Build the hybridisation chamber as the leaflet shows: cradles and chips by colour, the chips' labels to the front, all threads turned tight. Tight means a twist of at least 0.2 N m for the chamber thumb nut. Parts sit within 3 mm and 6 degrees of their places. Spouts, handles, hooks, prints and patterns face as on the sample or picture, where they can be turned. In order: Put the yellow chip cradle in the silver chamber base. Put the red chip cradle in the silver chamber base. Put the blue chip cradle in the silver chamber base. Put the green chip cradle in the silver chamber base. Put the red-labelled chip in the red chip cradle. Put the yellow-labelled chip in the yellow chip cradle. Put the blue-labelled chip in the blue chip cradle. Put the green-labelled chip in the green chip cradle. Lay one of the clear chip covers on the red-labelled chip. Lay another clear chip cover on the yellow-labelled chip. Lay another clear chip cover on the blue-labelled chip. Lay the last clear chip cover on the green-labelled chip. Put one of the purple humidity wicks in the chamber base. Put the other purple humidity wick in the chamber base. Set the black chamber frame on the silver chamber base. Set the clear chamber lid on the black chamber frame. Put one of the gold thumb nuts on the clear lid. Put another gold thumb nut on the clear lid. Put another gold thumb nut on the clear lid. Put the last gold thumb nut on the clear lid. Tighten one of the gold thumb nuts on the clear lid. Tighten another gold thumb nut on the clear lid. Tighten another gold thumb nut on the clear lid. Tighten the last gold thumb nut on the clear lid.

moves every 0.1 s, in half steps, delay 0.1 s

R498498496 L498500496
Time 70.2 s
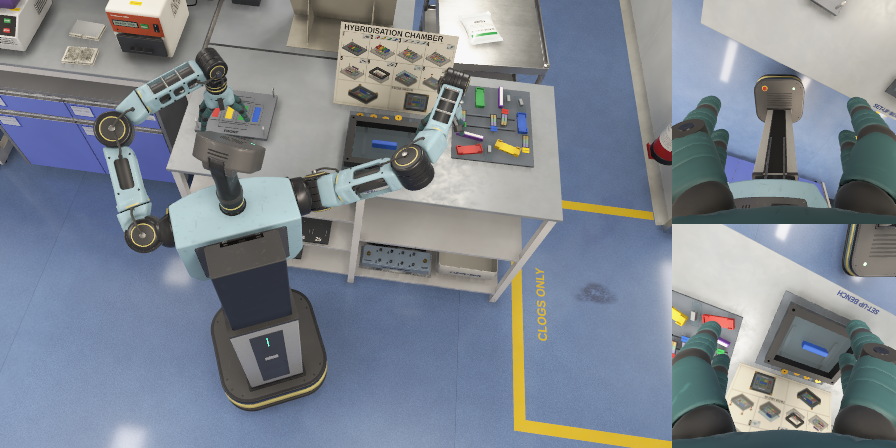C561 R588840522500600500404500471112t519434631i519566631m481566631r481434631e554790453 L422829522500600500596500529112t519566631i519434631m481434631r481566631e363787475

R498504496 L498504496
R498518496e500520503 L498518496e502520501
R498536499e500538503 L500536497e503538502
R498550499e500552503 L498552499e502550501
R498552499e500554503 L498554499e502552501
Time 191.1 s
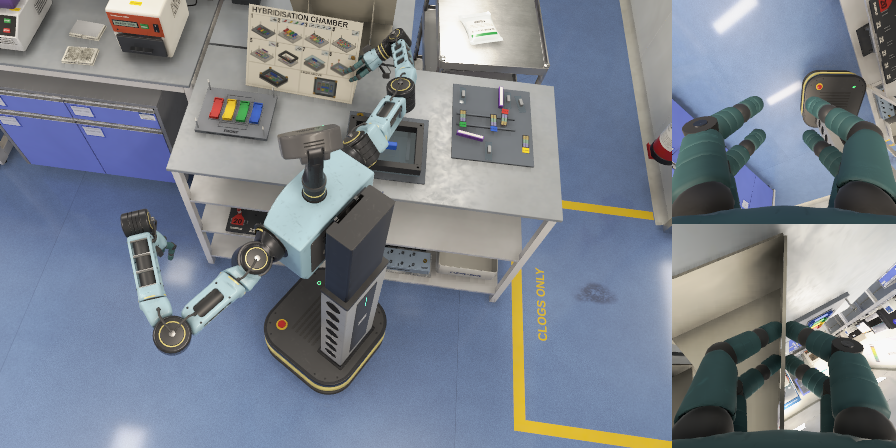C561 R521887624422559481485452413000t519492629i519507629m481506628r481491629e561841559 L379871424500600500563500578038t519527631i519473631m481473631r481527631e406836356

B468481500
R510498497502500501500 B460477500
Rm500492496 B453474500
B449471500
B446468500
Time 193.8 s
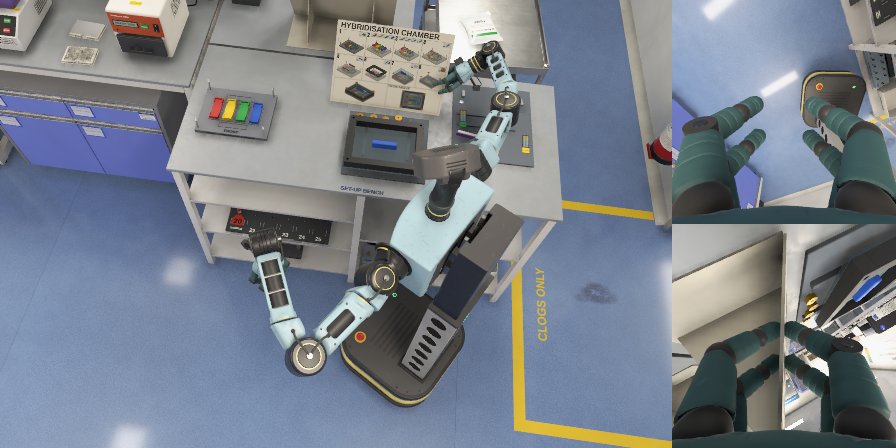C561 R603887611421559481485453413001t518491629i519508629m481508629r481490630e643841546 L460871411500600500563500578038t519527631i519473631m481473631r481527631e488836343

Rt500492501i500509500m500509501r500492500
R502500497t500492501i500510501m500510502r500491501
R514498495t500493501i500509501
R528498493t500496501i500505501m500505501r500496501
R542498491i500503501m500503501r500498501
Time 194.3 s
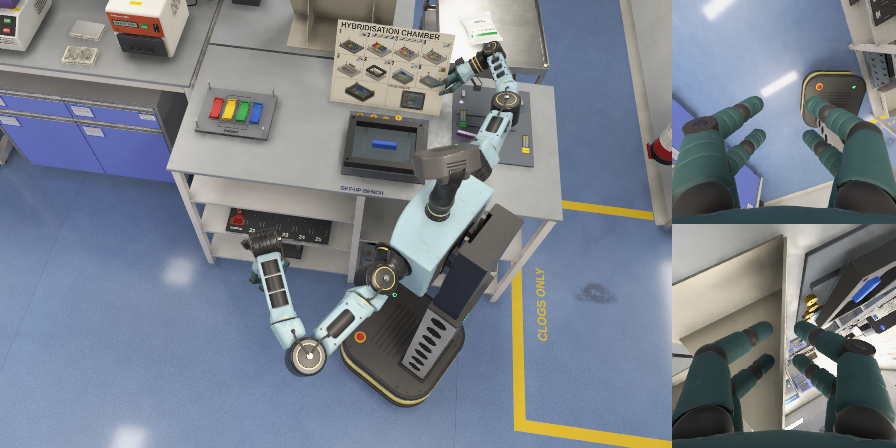C561 R605887610421559482485453413021t518481630i519518630m481518630r481481630e643841545 L460871411500600500563500578038t519527631i519473631m481473631r481527631e488836343

R551498489
R564496486498504496500
R579492479496510492500m500501500
R590484471490526480500
R596478460486544469500
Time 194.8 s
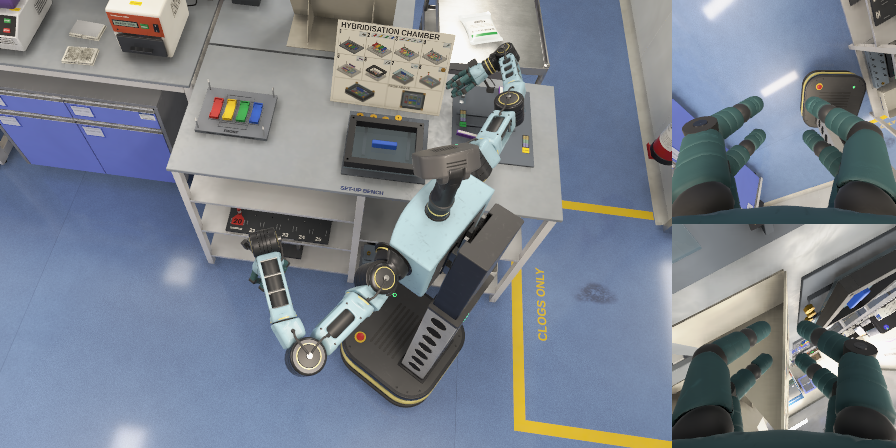C561 R618886608422561484480452414023t518480631i519520631m481519631r481480631e645839544 L460871412500600500563500578038t519527631i519473631m481473631r481527631e488836343

R595476451480556460500
R589476452477562457500t500501500
R583480460475564456500t500503500i500495499m500495499r500505499
R579484469477564455500i500498500m500497500r500503500
R579486475478562456500t500503499i500494498m500494498r500506498
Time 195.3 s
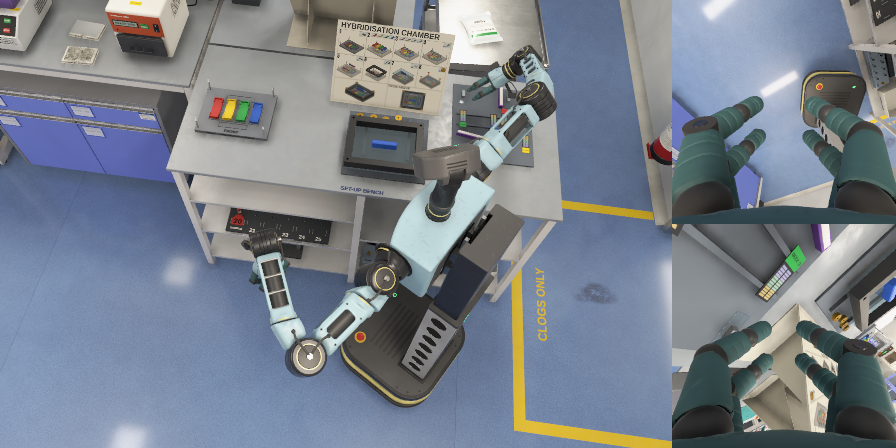C561 R637882600440580502435453440020t518482631i519518631m481518631r481482631e656813530 L460871411500600500563500578038t519527631i519473631m481473631r481527631e488836343

R578488477478562456500t501500500i500501500m500501500r500499500
R580490478478562456500t500504499i500495499m500495499r500505499
R580492478477562455500t500507498i500490497m500491497r500510497
R584500479477562455500t500510497i500486495m500486495r500514495
R581514479478560456500t500497502i500504502m500504502r500496502
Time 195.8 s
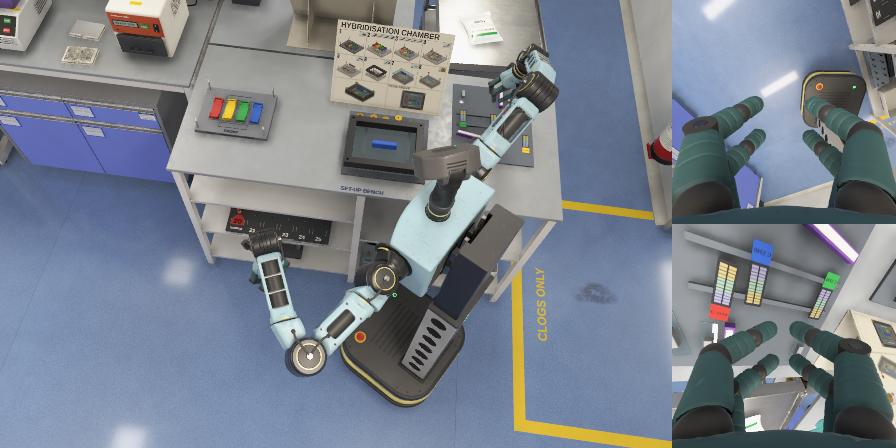C561 R655881596473596508405474485006t519488629i519511629m481511629r481489629e650798525 L460871411500600500563500578038t519527631i519473631m481473631r481527631e488836343

R565544484480556460500t500493502r500491503
R546568490483548467500
R524572495489532479500
R510558497
R502534497
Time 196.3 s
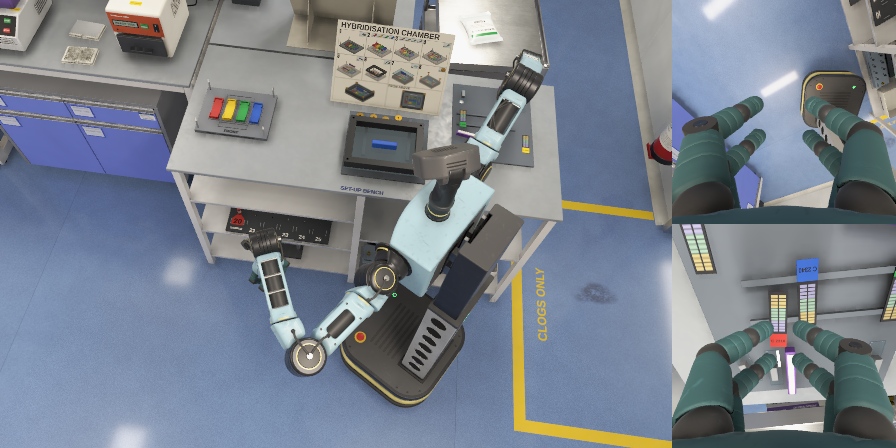C561 R667892594499600500402499521017t519483631i519516631m481516631r481484631e641797533 L460871411500600500563500578038t519527631i519473631m481473631r481527631e488836343

hold
hold
hold
hold
Re506500495
Re525506487
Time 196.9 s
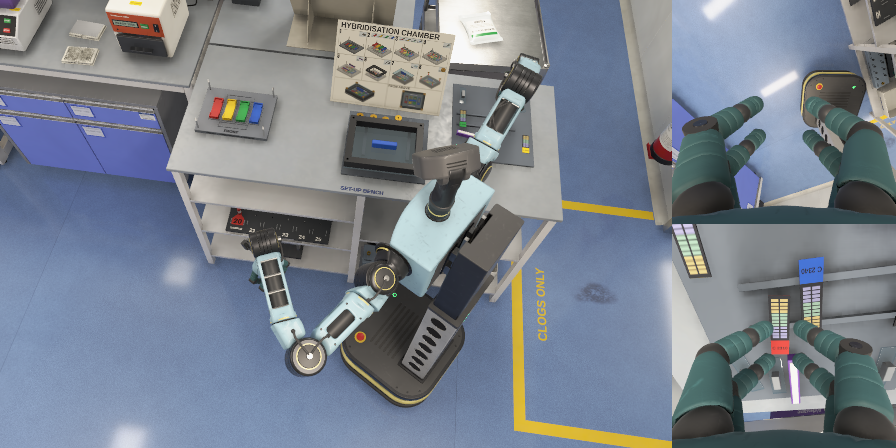C561 R667895593500600500402500522018t519483631i519516631m481516631r481483631e640799534 L460871411500600500563500578038t519527631i519473631m481473631r481527631e488836343

Re544512475
Re554518468
Re558524466
Re557530468
R501500498e555536467
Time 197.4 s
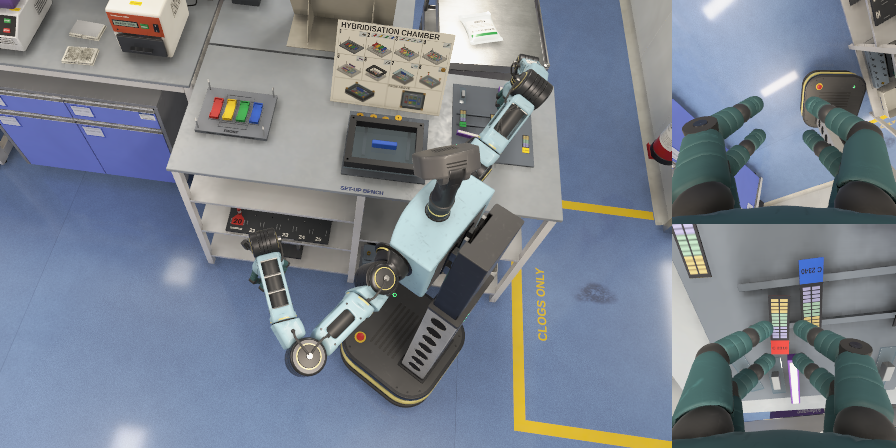C561 R667895593499600500402499522018t519483631i519517631m481516631r481483631e649802529 L460871411500600500563500578038t519527631i519473631m481473631r481527631e488836343

Re553544470
Re550548470
Re546552472
Re542556474
R501500498e538560476
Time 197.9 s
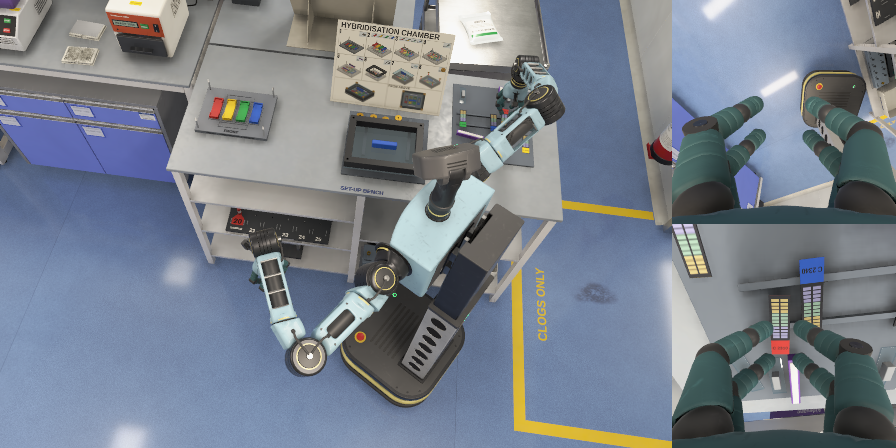C561 R667895593499600500402499522018t519483631i519517631m481516631r481483631e660811523 L460871411500600500563500578038t519527631i519473631m481473631r481527631e488836343

Re534564478
Re529566482
Re524570485
Re517566491
hold
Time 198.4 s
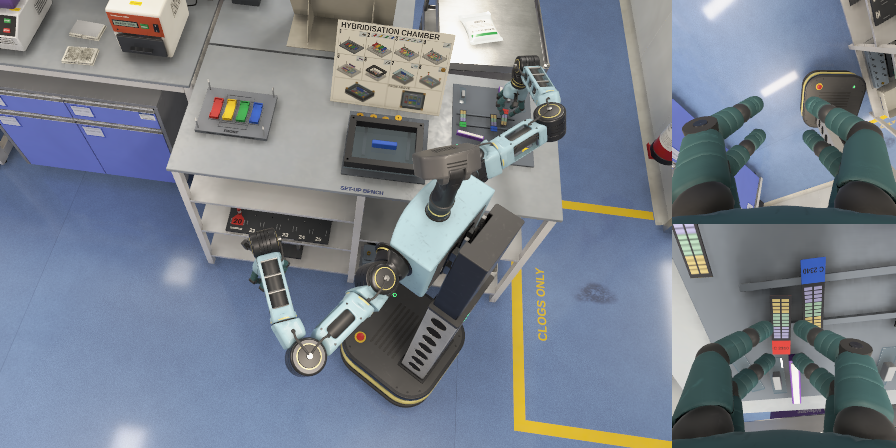C561 R667895593500600500402500522018t519483631i519517631m481516631r481483631e667824518 L460871411500600500563500578038t519527631i519473631m481473631r481527631e488836343

hold
hold
hold
hold
R504508498
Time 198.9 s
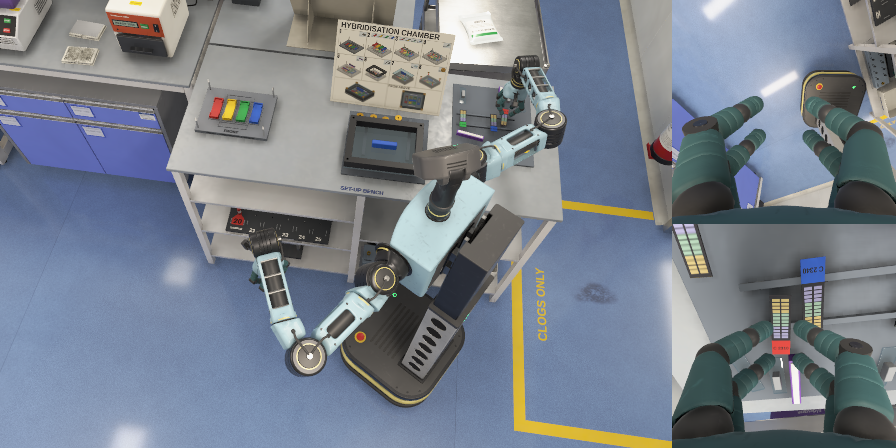C561 R667895593500600500402500522018t519483631i519517631m481516631r481483631e669830518 L460871411500600500563500578038t519527631i519473631m481473631r481527631e488836343

R507520498
R507532498e500514503
R504538498500502500500
R503536500
R501530498
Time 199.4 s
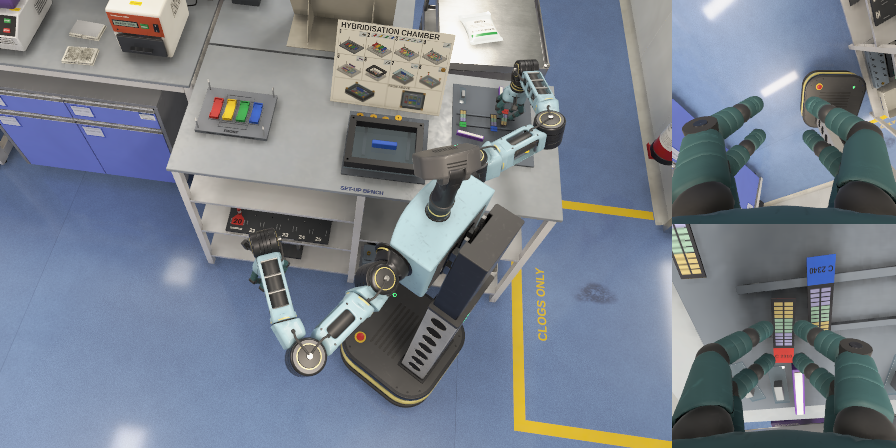C561 R668901593500600500403500522018t519483631i519517631m481516631r481483631e669831518 L460871411500600500563500578038t519527631i519473631m481473631r481527631e488836343

R502518497
hold
hold
Rt500504500i500494500m500495500r500504500
hold
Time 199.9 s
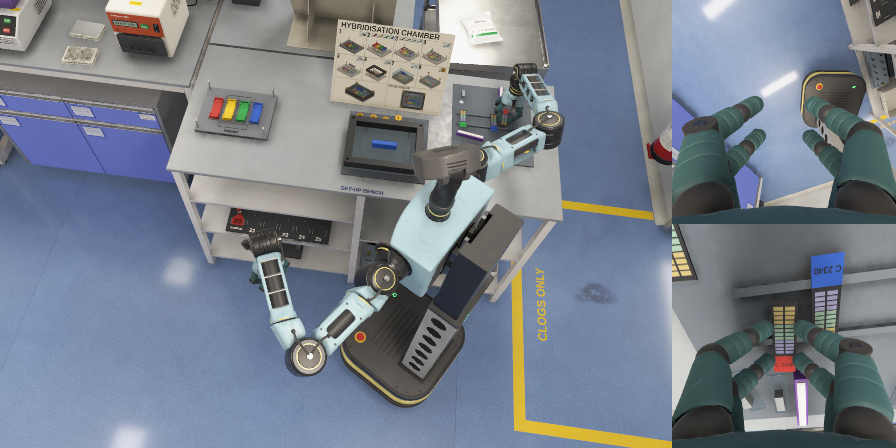C561 R668904593500600500403500523018t519483631i519516631m481516631r481483631e668832519 L460871411500600500563500578038t519527631i519473631m481473631r481527631e488836343

Rt500504500m500495500r500504500
Rt500504500i500494499m500494499r500505500
Rt500504500i500494500m500494500r500504500
Rt500499500i500497500m500495500r500505500
R500502500t500502499i500496498m500496498r500504498
Rt500506498i500491496m500492496r500509496
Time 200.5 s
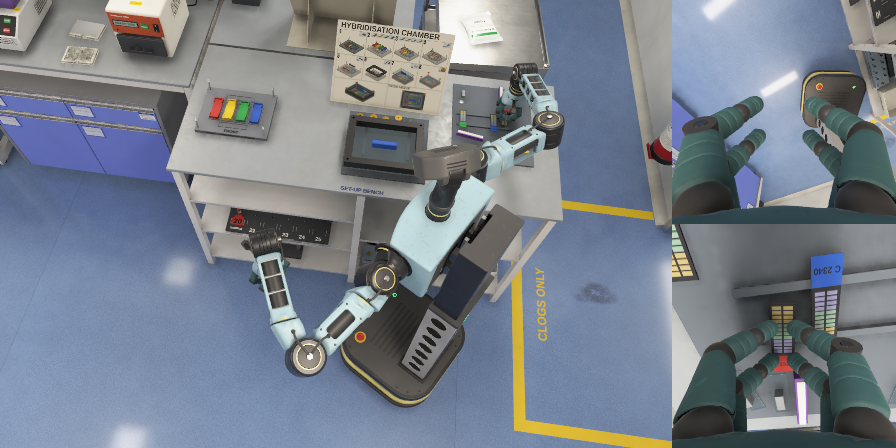C561 R668903593500600500403500523007t519487631i519510632m481510632r481487632e668832519 L460871411500600500563500578038t519527631i519473631m481473631r481527631e488836343

Rt500506498
hold
Ri500491496
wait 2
R500492500
R500480500
R501460498
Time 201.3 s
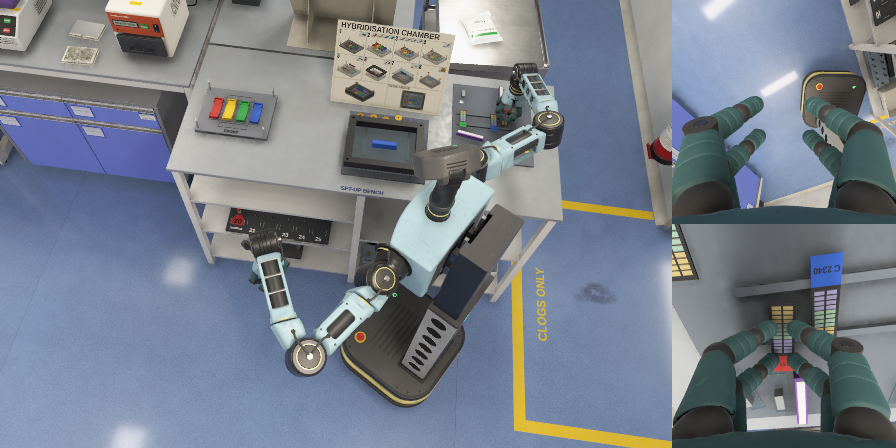C561 R668903593500600500403500523007t519487631i519510632m481511631r481487631e668832519 L460871411500600500563500578038t519527631i519473631m481473631r481527631e488836343

R498440496
R486416495
R469404491e504482488
R434416485e505490486
R401440478
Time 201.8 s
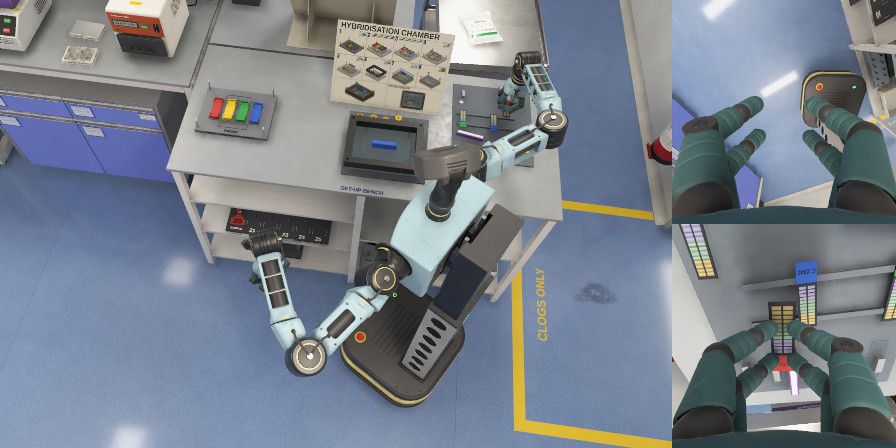C561 R665888593500600500403500523007t519487631i519510632m481511631r481487631e669829517 L460871411500600500563500578038t519527631i519473631m481473631r481527631e488836343

R379464474
R369480471
R365488470
R365492470
R372496470e487506528
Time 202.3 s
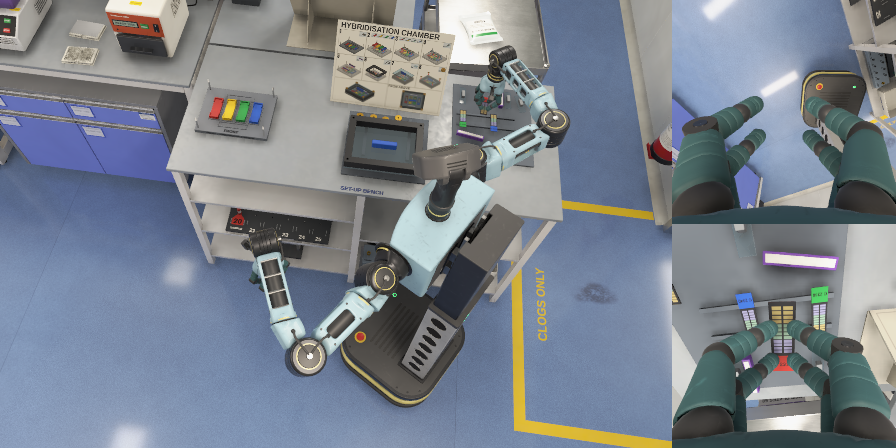C561 R640881587501600501403500523007t519487631i519510632m481511631r481487631e669827516 L460871411500600500563500578038t519527631i519473631m481473631r481527631e488836343

R385502473e484508531
R413508479e487512528
R442514486
R472512491
R488508496
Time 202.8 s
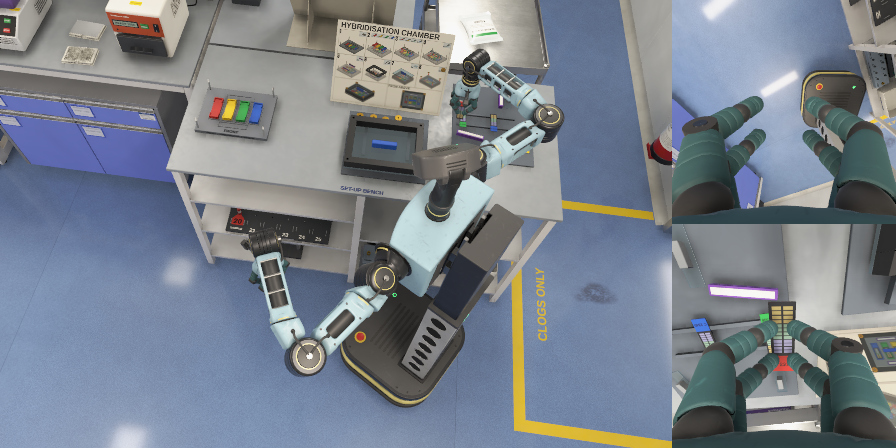C561 R620883583500600500403500523007t519487631i519510632m481511631r481487631e666828522 L460871411500600500563500578038t519527631i519473631m481473631r481527631e488836343

hold
hold
hold
B503502503
B513507513
B526513526
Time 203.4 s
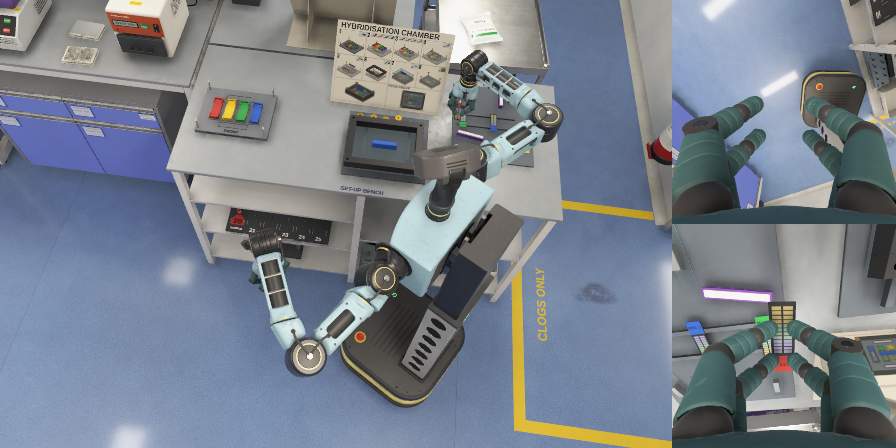C561 R618883583500600500403500523007t519487631i519510632m481511631r481487631e665828523 L460871411500600500563500578038t519527631i519473631m481473631r481527631e488836343

B538520537
B546525545
B549527549
B548526549
B544524544
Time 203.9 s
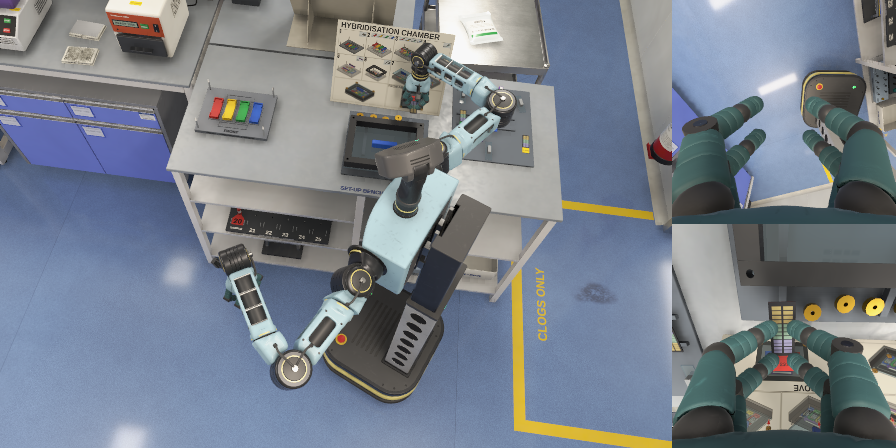C561 R572884590500600500400500508007t519487631i519510632m481511631r481487631e628828537 L440871397500600500551500586038t519527631i519473631m481473631r481527631e478836333

B536520536
B524513524
B511506512
B508502507
B515501514
